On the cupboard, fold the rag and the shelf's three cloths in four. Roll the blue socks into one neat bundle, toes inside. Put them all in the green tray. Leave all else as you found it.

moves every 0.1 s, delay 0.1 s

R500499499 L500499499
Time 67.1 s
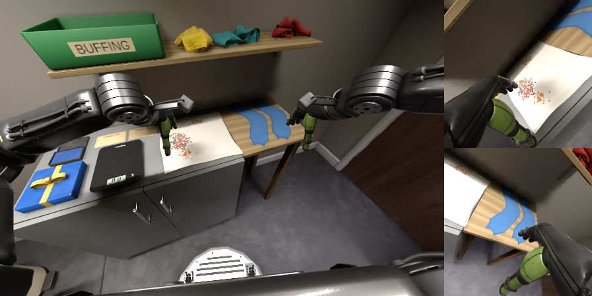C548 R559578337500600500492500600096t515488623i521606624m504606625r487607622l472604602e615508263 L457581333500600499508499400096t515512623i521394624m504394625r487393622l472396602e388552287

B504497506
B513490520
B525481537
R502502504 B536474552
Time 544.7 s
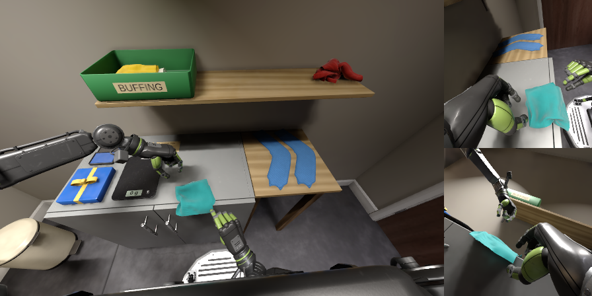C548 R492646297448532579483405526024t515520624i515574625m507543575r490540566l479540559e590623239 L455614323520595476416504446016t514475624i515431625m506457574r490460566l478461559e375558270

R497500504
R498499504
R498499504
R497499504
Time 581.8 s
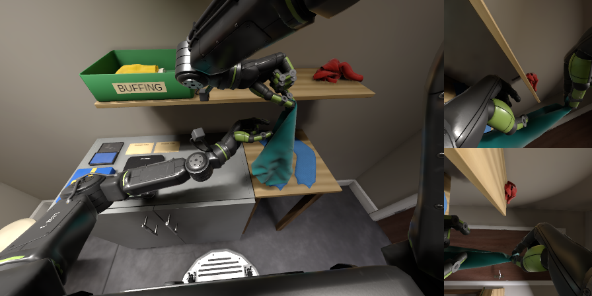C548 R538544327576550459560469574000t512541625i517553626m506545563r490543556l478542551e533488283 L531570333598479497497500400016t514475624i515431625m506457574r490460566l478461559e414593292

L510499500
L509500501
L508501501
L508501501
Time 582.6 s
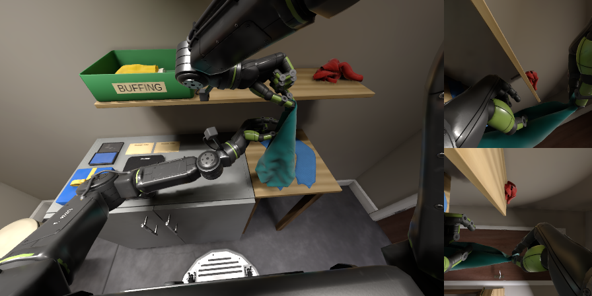C548 R538544327576550459560469574000t512541625i517553626m506545563r490543556l478542551e533488283 L538572335598479497497500400016t514475624i515431625m506457574r490460566l478461559e420594295

L501506504
L501507504
L501506503
L501503502
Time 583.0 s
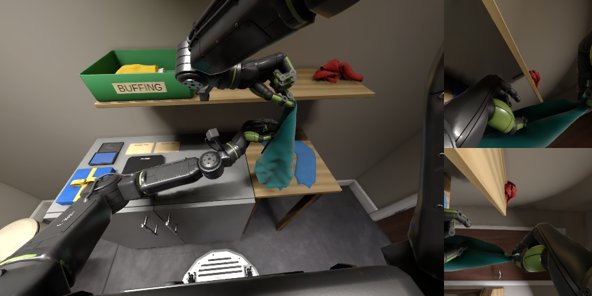C548 R538544327576550459560469574000t512541625i517553626m506545563r490543556l478542551e533488283 L539574337598480497497500400016t514475624i515431625m506457574r490460566l478461559e422596293

hold
L500500500
hold
L500499499
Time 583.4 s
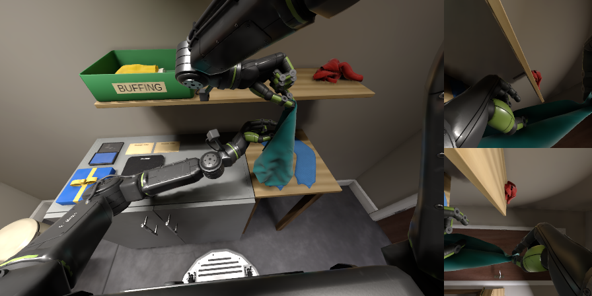C548 R538544327576550459560469574000t512541625i517553626m506545563r490543556l478542551e533488283 L539576338598479497497500400016t514475624i515431625m506457574r490460566l478461559e422597293

hold
hold
hold
hold
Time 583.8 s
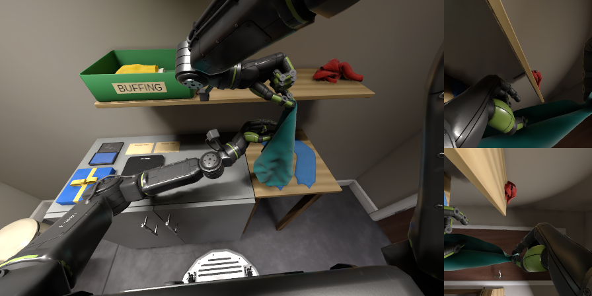C548 R538544327576550459560469574000t512541625i517553626m506545563r490543556l478542551e533488283 L539576338598479497497500400016t514475624i515431625m506457574r490460566l478461559e422597293

hold
hold
hold
hold
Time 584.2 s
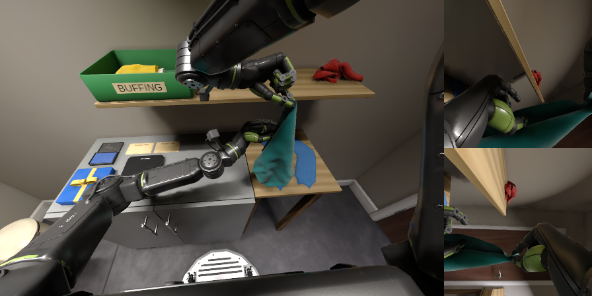C548 R538544327576550459560469574000t512541625i517553626m506545563r490543556l478542551e533488283 L539576338598479497497500400016t514475624i515431625m506457574r490460566l478461559e422597293

L500501499500501501500
L500503499
L500506500500502502500
L499508501500504503500
L499510501501505504500
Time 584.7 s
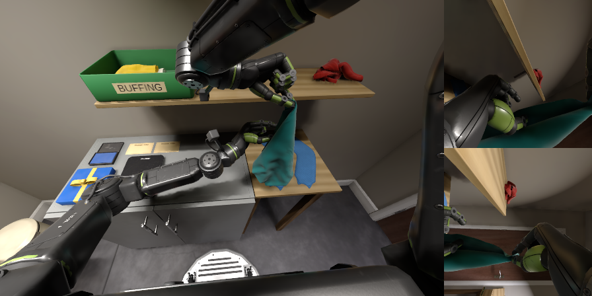C548 R538544327576550459560469574000t512541625i517553626m506545563r490543556l478542551e533488283 L539578339598481496496500400016t514475624i515431625m506457574r490460566l478461559e422597293

L499512501501505505500
L499513501501506505500
L499512501501506505500
L499512501500505505500
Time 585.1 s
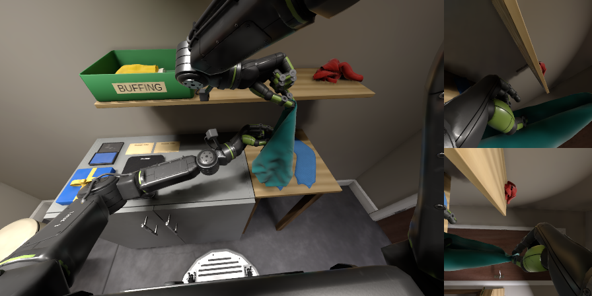C548 R538544327576550459560469574000t512541625i517553626m506545563r490543556l478542551e533488283 L538584339598488487487501401016t514475624i515431625m506457574r490460566l478461559e420596293

L499511500500505504500
L499510500501505503500
L499510501501505503500
L500509500501506503500
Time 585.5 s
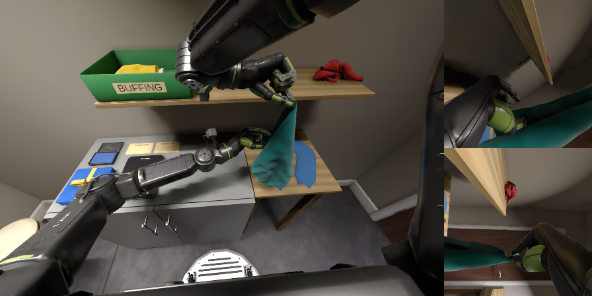C548 R538544327576550459560469574000t512541625i517553626m506545563r490543556l478542551e533488282 L538589339598494479479500402016t514475624i515431625m506457574r490460566l478461559e419596293

L500510500501506503500
L500511500501506503500
L499511500501506503500
L499509500501505503500
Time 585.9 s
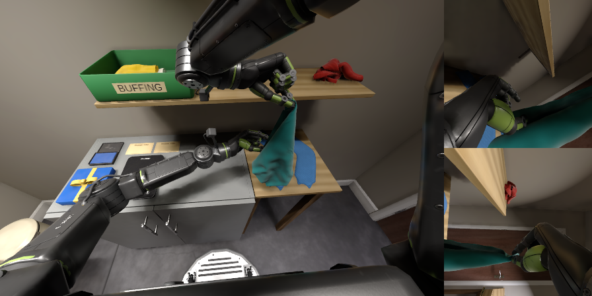C548 R538544327576550459560469574000t512541625i517553626m506545563r490543556l478542551e533488282 L537594339595498470470500404016t514475624i515431625m506457574r490460566l478461559e421597292

L500508500501505503500
L500507500501505502500
L500506500500504502500
L500504500
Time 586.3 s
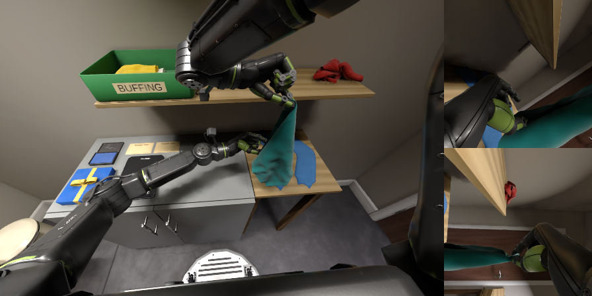C548 R538544327576550459560469574000t512541625i517553626m506545563r490543556l478542551e533488282 L537599340593502463463501407016t514475624i515431625m506457574r490460566l478461559e423599292

L500502500501501501500
hold
hold
L500499499500500500500
